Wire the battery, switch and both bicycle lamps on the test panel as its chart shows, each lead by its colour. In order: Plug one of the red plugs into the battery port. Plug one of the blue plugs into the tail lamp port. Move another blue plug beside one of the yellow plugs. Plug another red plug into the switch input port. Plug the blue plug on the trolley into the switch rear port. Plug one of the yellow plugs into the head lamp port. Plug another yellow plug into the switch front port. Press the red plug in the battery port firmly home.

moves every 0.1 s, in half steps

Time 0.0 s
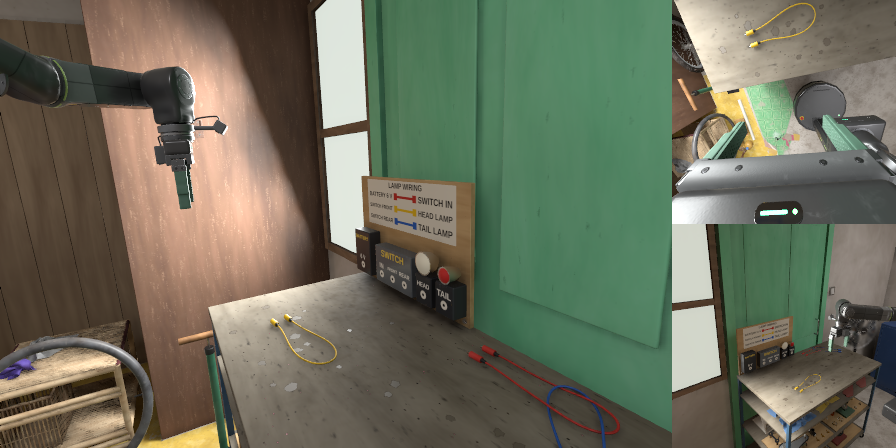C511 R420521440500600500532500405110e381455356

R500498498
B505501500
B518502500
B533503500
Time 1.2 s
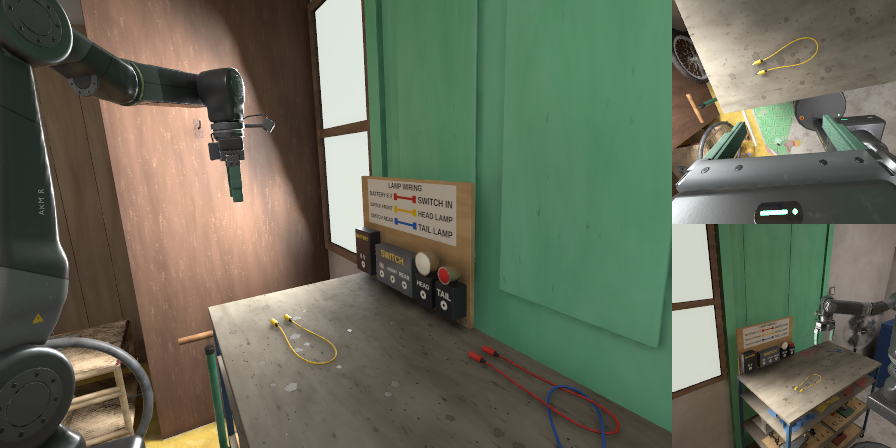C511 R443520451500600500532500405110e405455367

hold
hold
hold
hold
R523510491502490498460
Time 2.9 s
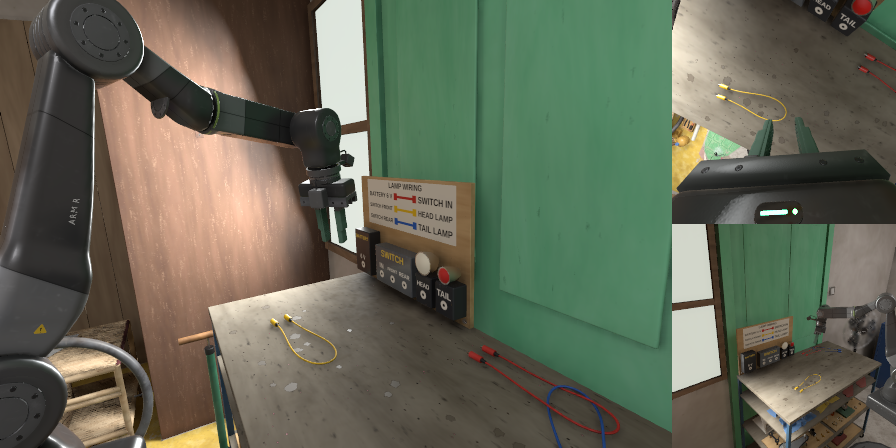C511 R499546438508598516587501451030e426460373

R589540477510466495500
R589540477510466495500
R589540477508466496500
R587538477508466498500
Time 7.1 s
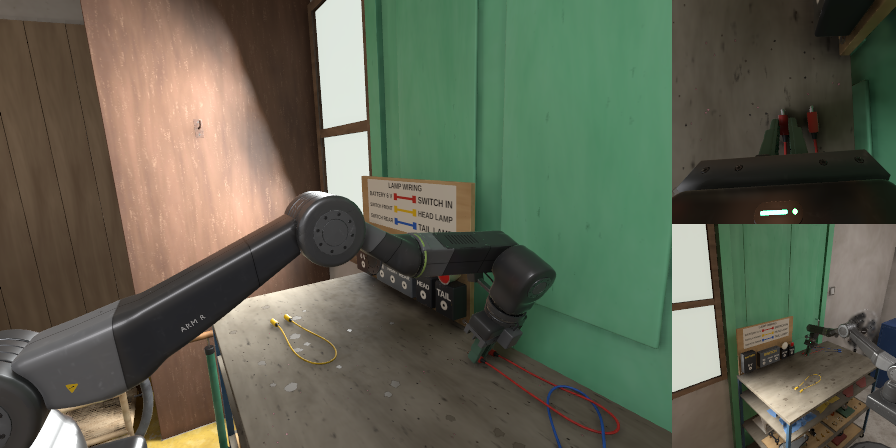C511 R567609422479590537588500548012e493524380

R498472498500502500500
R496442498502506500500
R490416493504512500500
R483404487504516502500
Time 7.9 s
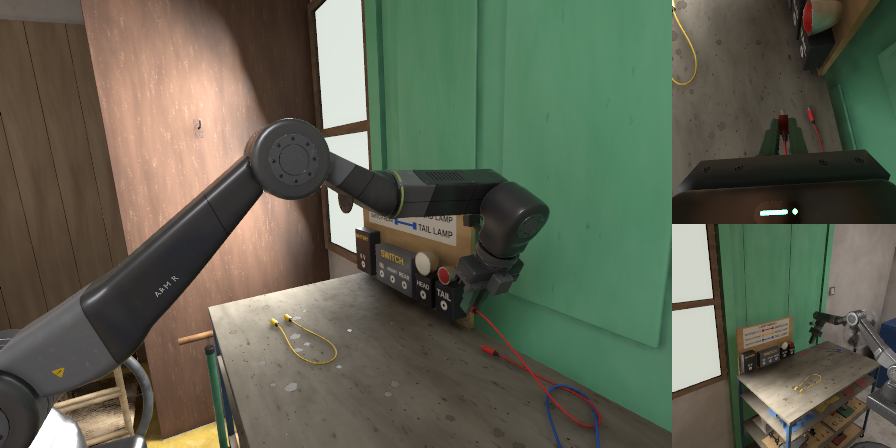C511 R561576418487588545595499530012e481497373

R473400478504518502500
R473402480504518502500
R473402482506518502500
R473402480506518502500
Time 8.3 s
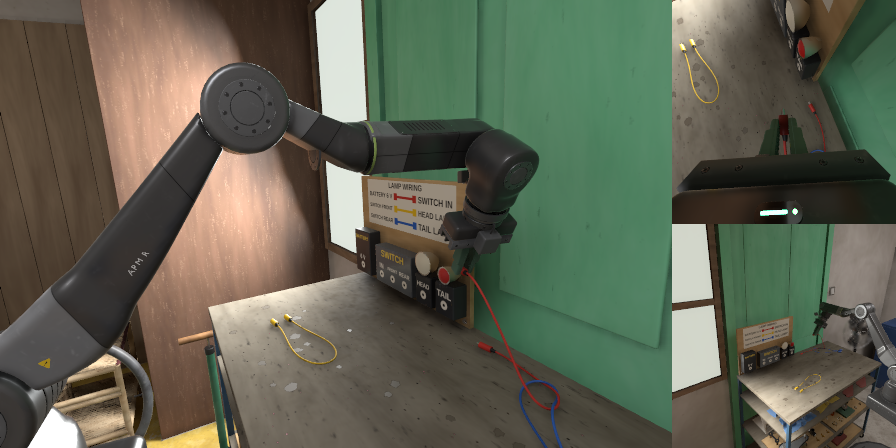C511 R555554413492586550599499516012e470483367

R473400480504518502500
R473400480504518500500
R473402480504518500500
R473402480506518500500
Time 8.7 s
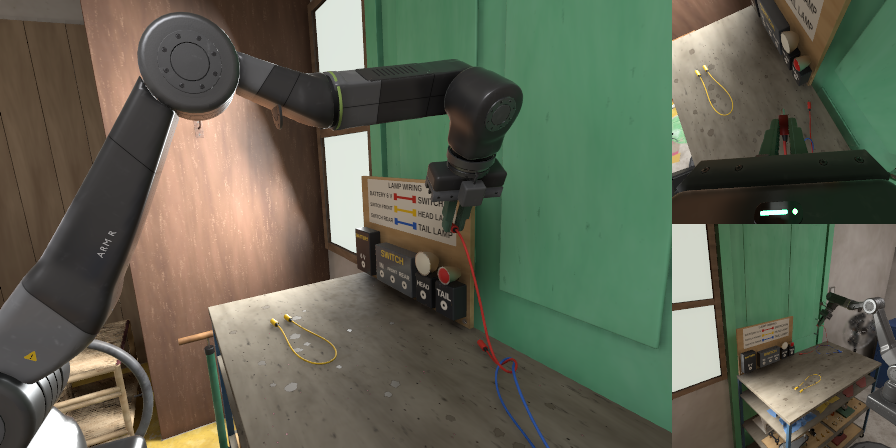C511 R550532409500585553600499502012e458471361

R473402480506518500500
R473402480504518502500
R473402480504518500500
R473402480504518500500
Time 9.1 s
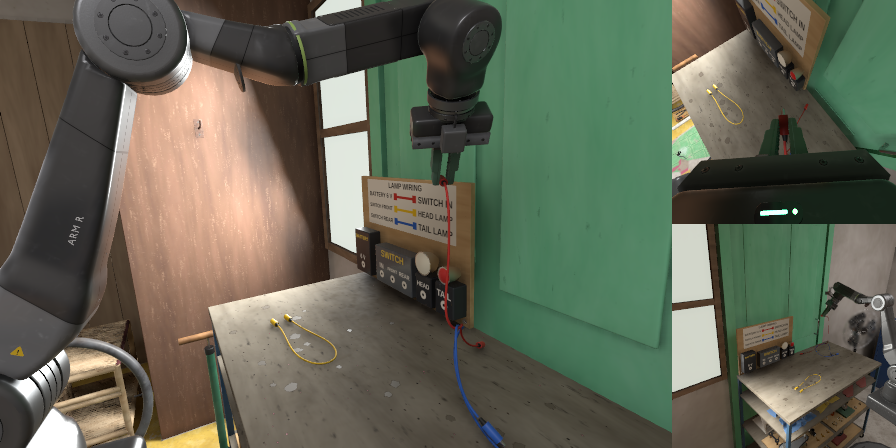C511 R545513405506583556599500489012e447464356

R473400480506518500500
R475402479506518500500
R473404480504518500500
R473406482504518498500
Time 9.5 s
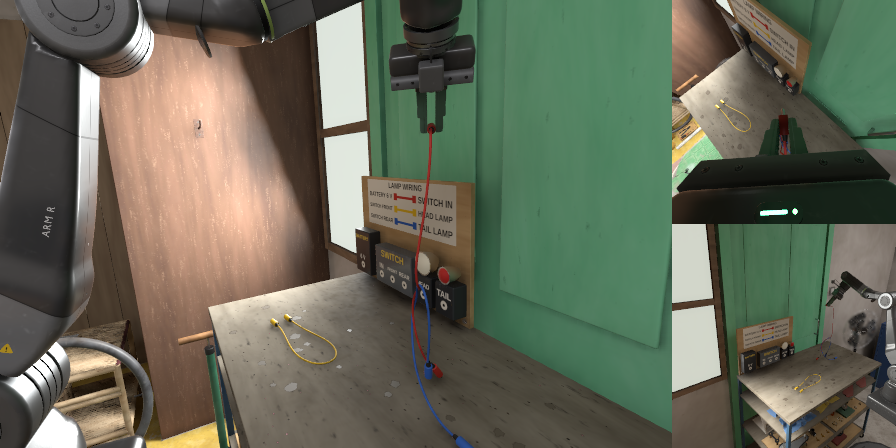C511 R538489400516580558596500473012e438459353

R477424485504514498500
R483446489502510498500
R492472494
hold
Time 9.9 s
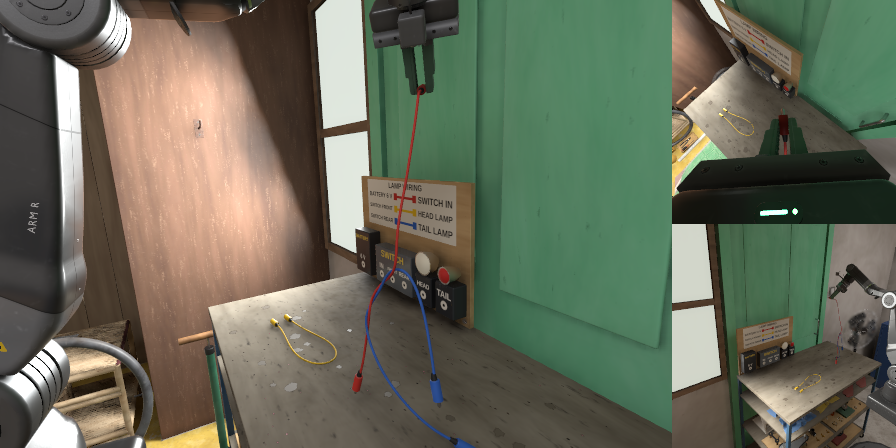C511 R535477397522579557594499465012e433458352

hold
R498498500
hold
hold
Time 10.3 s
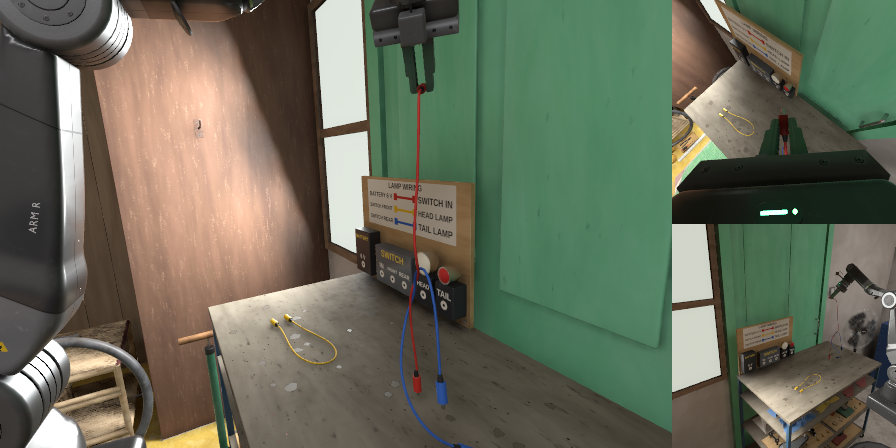C511 R535477398522579557594499466012e434458352

hold
hold
hold
hold
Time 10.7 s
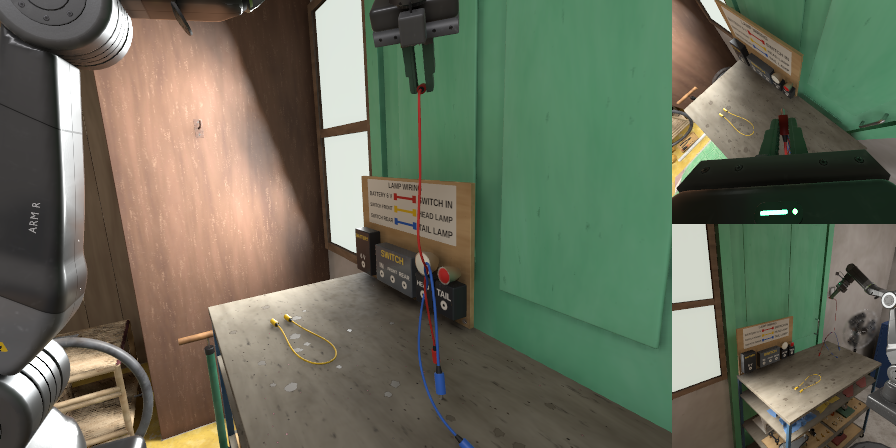C511 R535477398522579557594499466012e434458352

hold
hold
hold
hold
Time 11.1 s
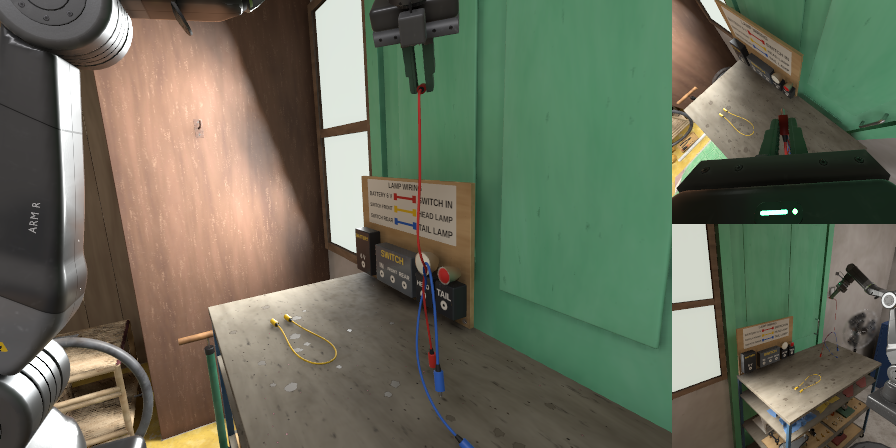C511 R535477398522579557594499466012e434458352

hold
hold
hold
hold
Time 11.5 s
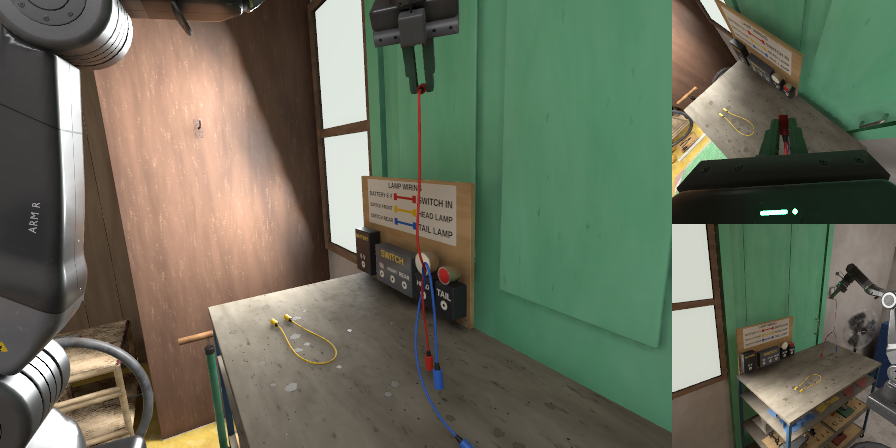C511 R535477398522579557594499466012e434458352

hold
hold
hold
hold
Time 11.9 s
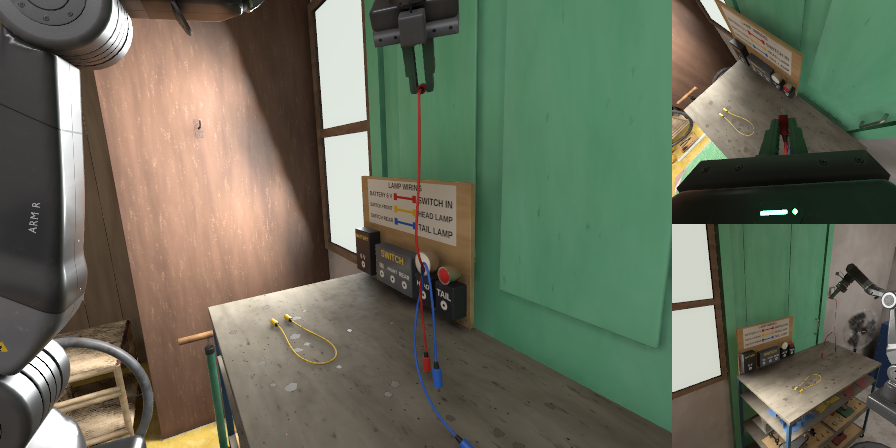C511 R535477398522579557594499466012e434458352

hold
hold
hold
hold
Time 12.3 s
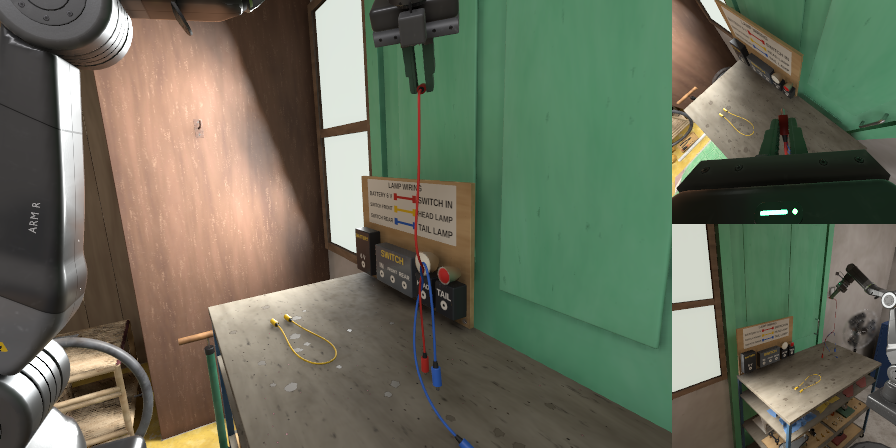C511 R535477398522579557594499466012e434458352

hold
hold
hold
hold
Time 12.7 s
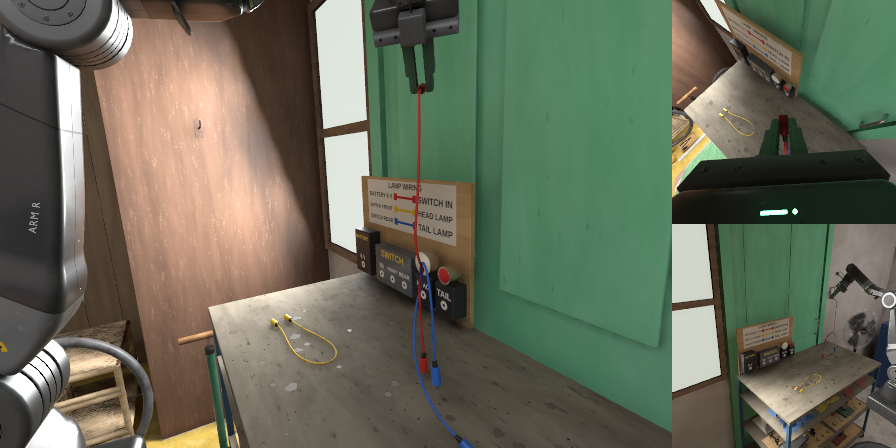C511 R535477398522579557594499466012e434458352

hold
hold
hold
hold
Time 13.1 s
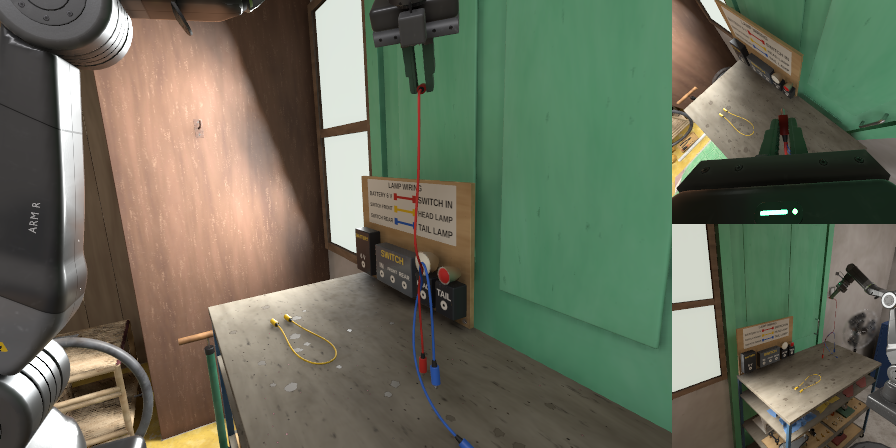C511 R535477398522579557594499466012e434458352

hold
hold
hold
hold
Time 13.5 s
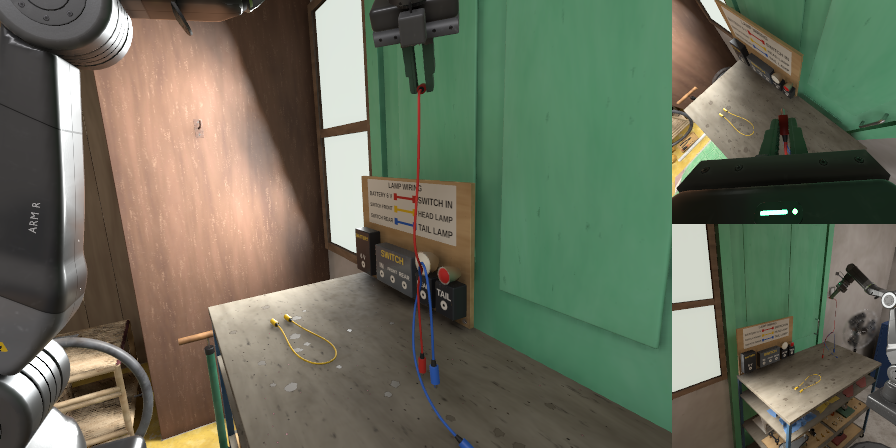C511 R535477398522579557594499466012e434458352

hold
hold
hold
hold
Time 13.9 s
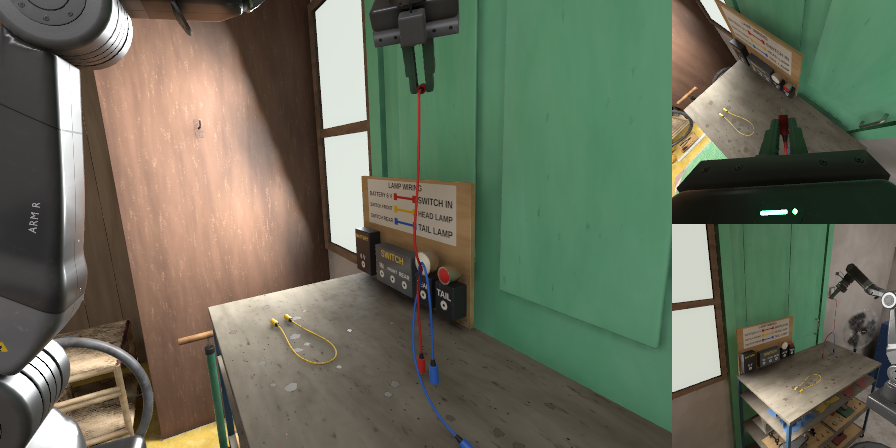C511 R535477398522579557594499466012e434458352

hold
hold
hold
hold
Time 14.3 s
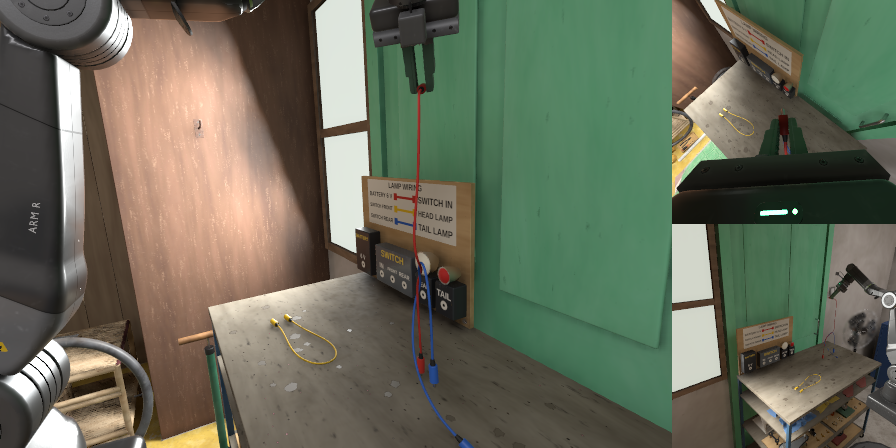C511 R535477398522579557594499466012e434458352

B500501500
B499507500
B498519500
R494498504500500500500 B496532500
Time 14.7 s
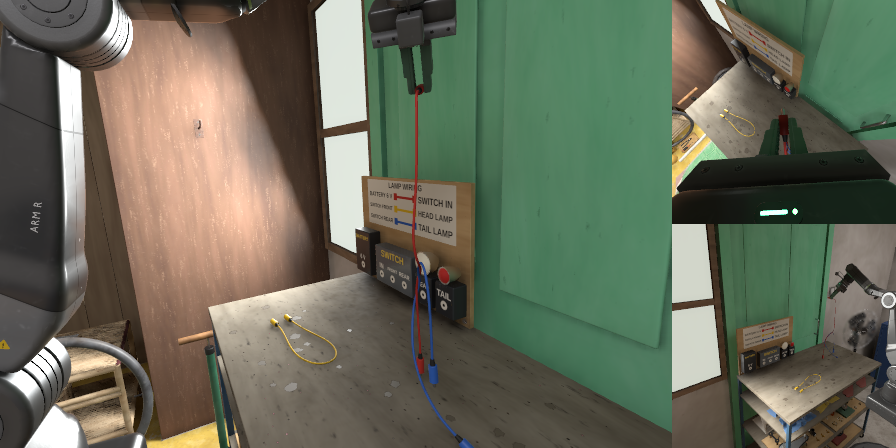C511 R534477400521579558594500466012e432458355

B495543500
B494552500
B494557500
B493560500
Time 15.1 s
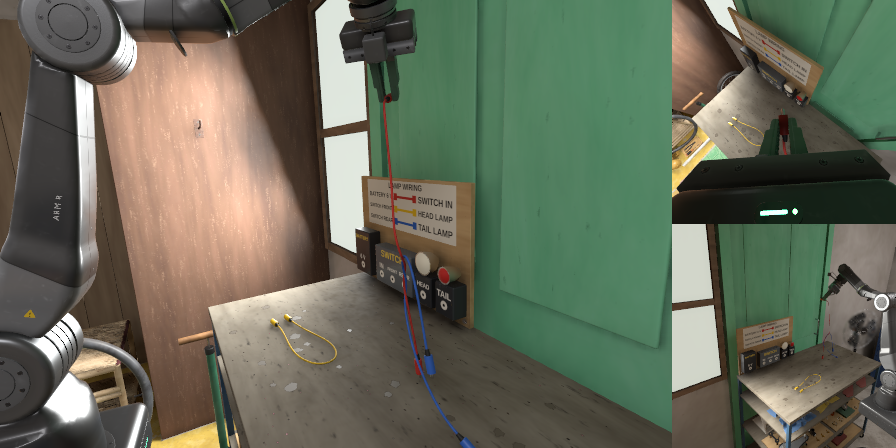C511 R524477421521579558594500466012e422458375

B493560500
B494557500
B495550501
B495540501
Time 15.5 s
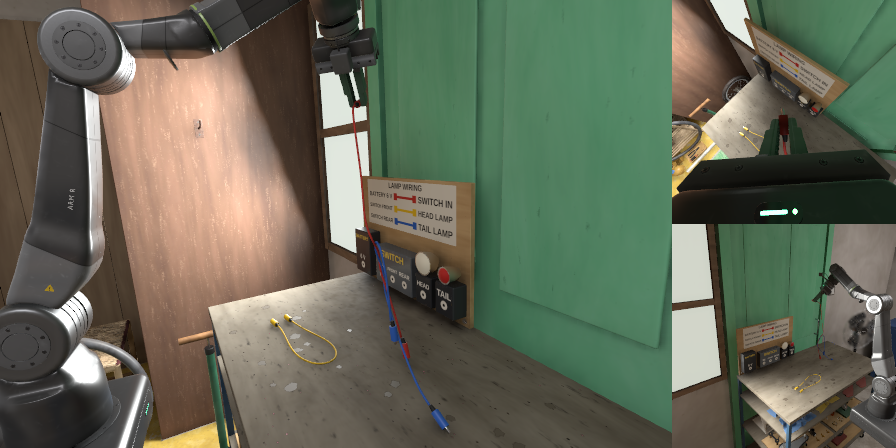C511 R512476443522579558594499466012e411457398

B496529500
B498516500
hold
hold
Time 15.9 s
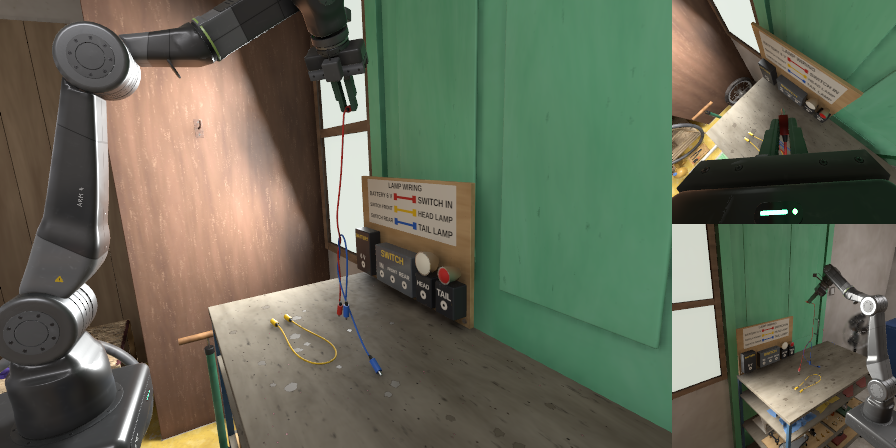C511 R510476451521579558594499466012e408458406

hold
hold
hold
hold
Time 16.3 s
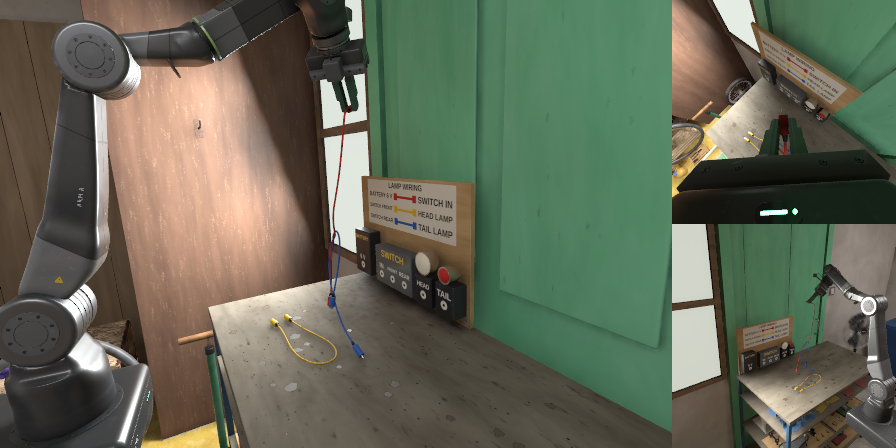C511 R510476451521579558594500466012e408458406

hold
hold
hold
hold
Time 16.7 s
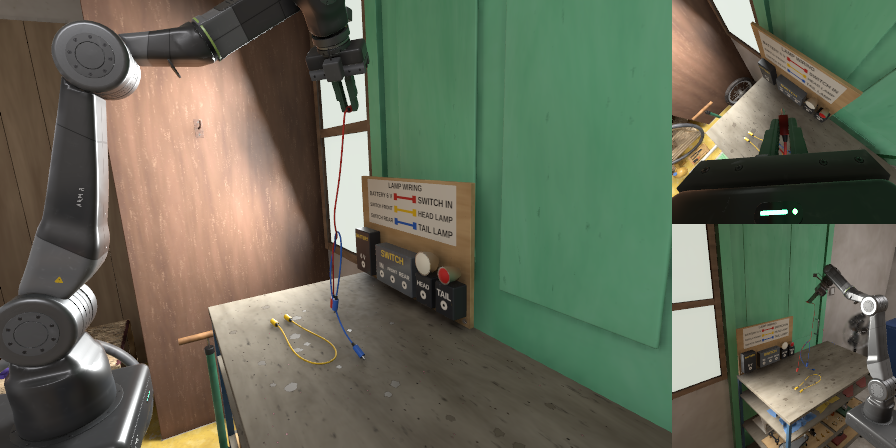C511 R510476451521579558594500466012e408458406

hold
hold
R501528510500502500500
R505558518498506500500
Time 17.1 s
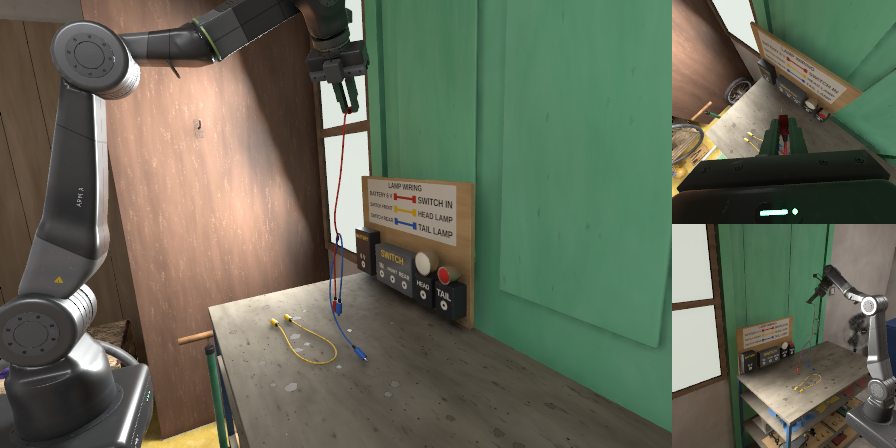C511 R510479452522579558594500465012e407458406

R510582525496510502500
R510596527496512502500
R512602527496514500500
R512600527496516500500
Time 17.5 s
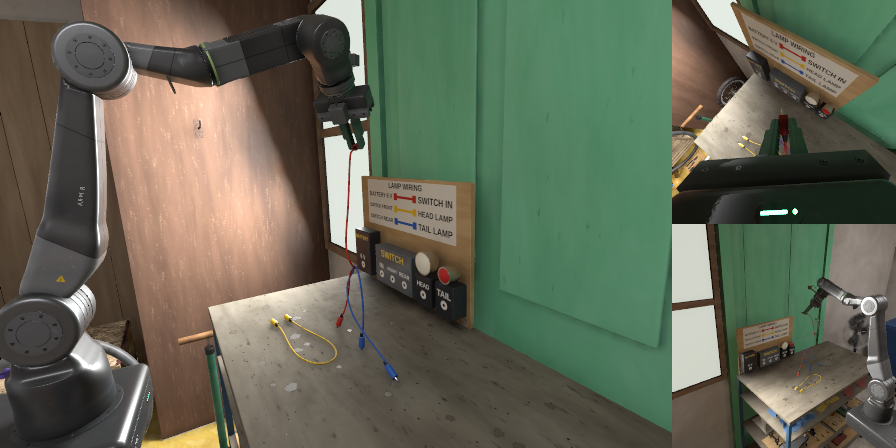C511 R513499457525580554590500457012e406457408

R512602529496516502500
R512602529496516502500
R512602527496516502500
R510600529496514502500
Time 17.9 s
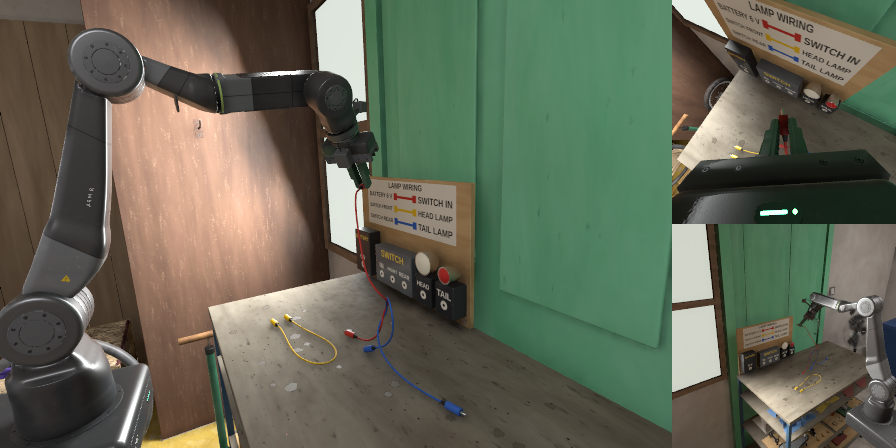C511 R516522463530582548584500446012e409459412

R508600536496514502500
R502596542496516500500
R497590550496516500500
R491586559496514502500
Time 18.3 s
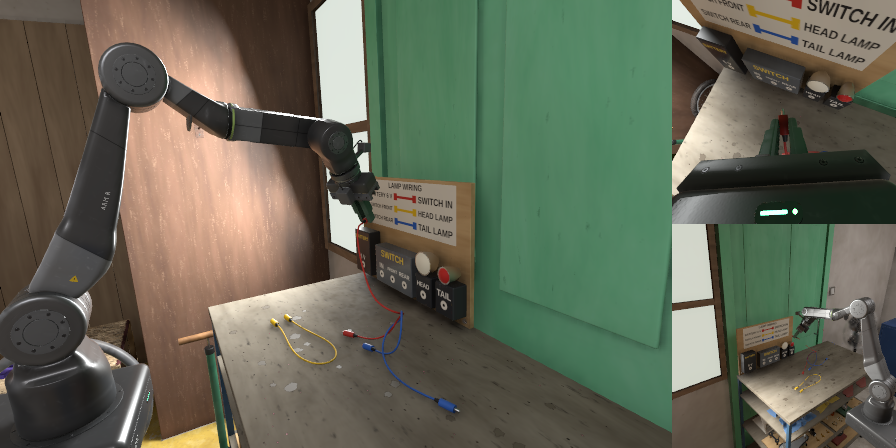C511 R518543472534584542578500437012e415463419

R486578567496514502500
R480570573496514502500
R475562580498516502500
R471558584498516502500
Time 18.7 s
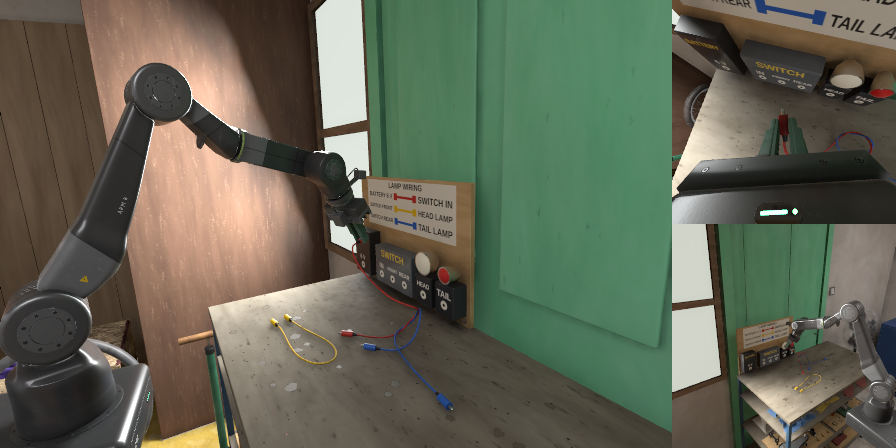C511 R515558486536586536571500430012e418468431

R469554586496514502500
R469552588498514502500
R469554586498514502500
R469554586498514504500
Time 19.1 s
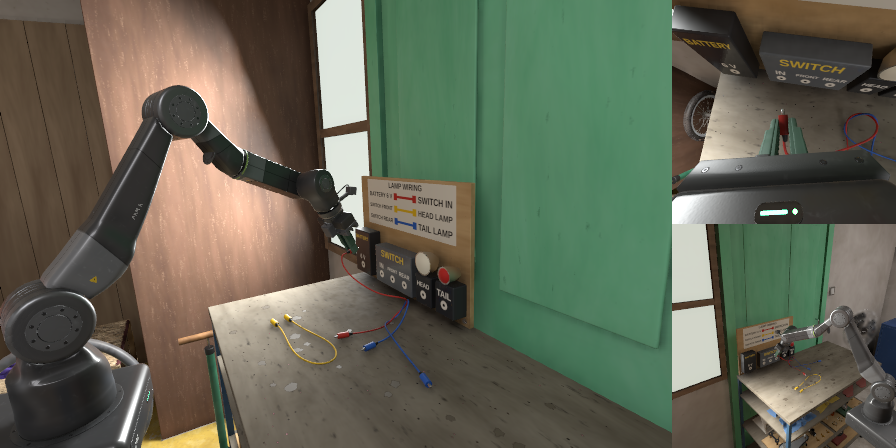C511 R509570505538588530562500422012e419476445

R469552586498514504500
R469552586498514502500
R471554586498514502500
R473554586498514504500
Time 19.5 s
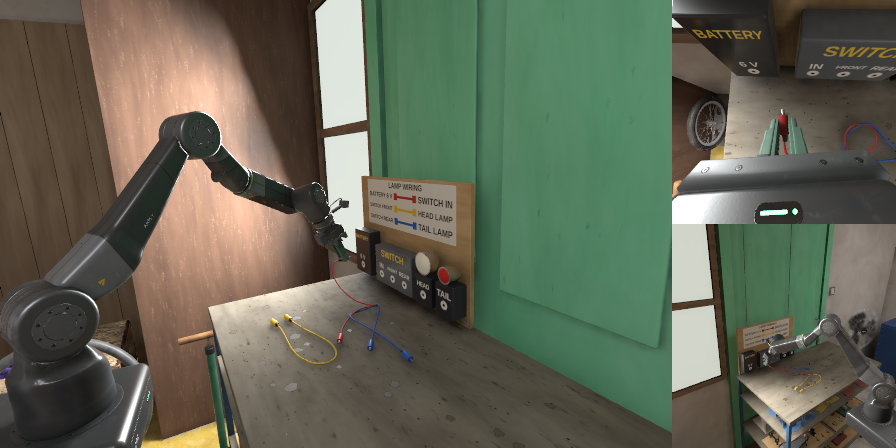C511 R502583526539589523552500415012e420487460

R489554583498514504500
R507552576498514502500
R523542555500512502500
R532526530500508502500
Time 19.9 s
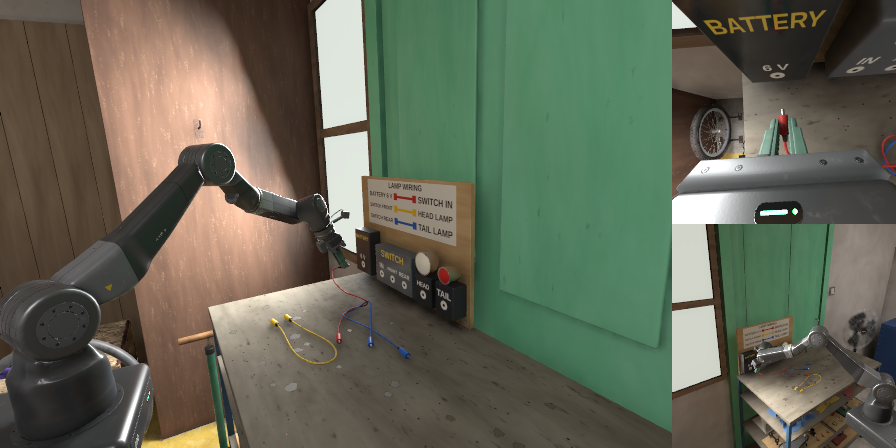C511 R503594542538591518543499410012e422503472

R521512511
R504504504
hold
R498500502
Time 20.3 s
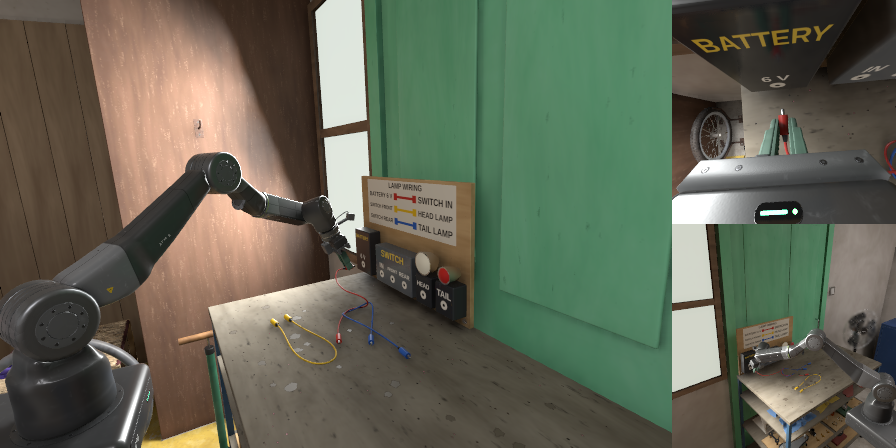C511 R506596544538591517542500409012e424506474

hold
hold
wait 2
R509502510
R519502517
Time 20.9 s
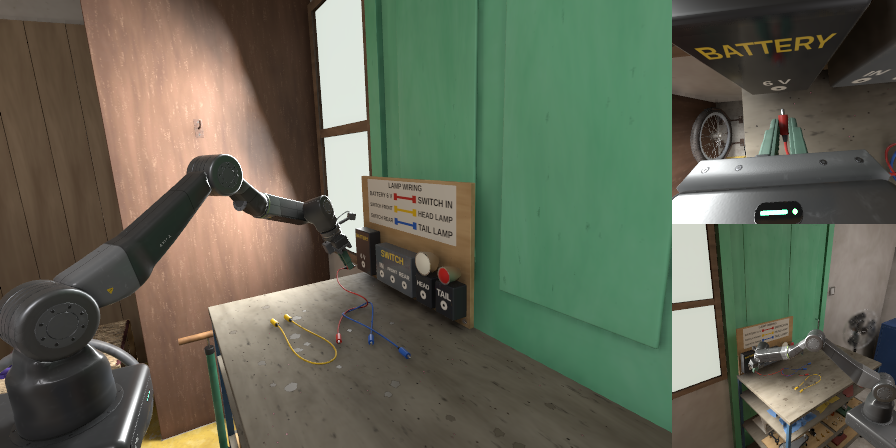C511 R507596545538591517542500409012e425508474

R523504517502500498500
R519502515
R511500509
hold
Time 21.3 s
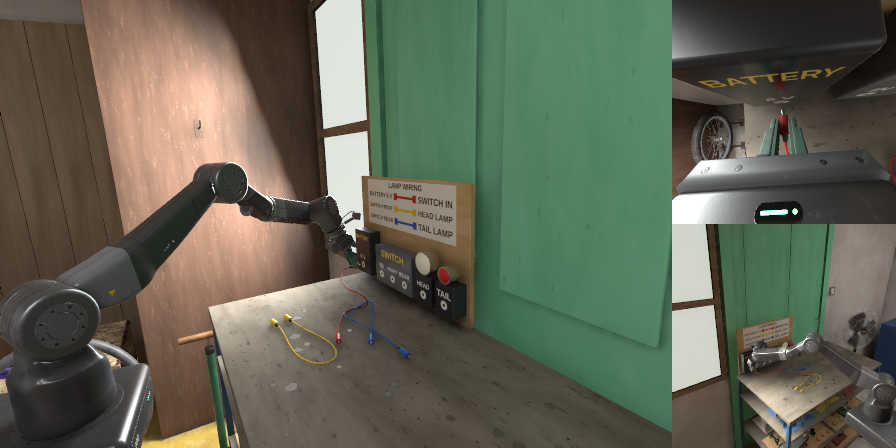C511 R511596547539590518542500409012e427513476

hold
hold
hold
R498502504
R498502506
